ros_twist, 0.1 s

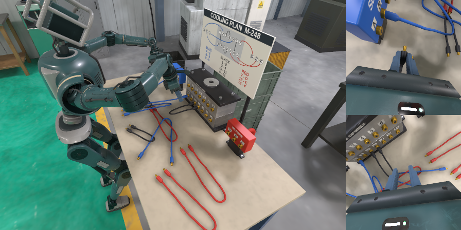R 478 -276 235, 34 -13 -93, -33 -94 1, 28. L 572 229 104, 2 -57 -82, -100 -3 0, 16. Base. Camera 109 -960 808, 32 67 -67, 90 -43 1

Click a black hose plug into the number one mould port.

right_twist: {linear: {x: 0.000, y: 0.000, z: 0.000}, angular: {x: 0.00, y: 0.00, z: 0.00}}
right_gripper: {position: 0.028}
left_twist: {linear: {x: -0.057, y: 0.016, z: 0.175}, angular: {x: -0.09, y: -0.01, z: 0.23}}
left_gripper: {position: 0.000}
cmd_vel: {linear: {x: 0.000, y: 0.000}, angular: {z: 0.00}}
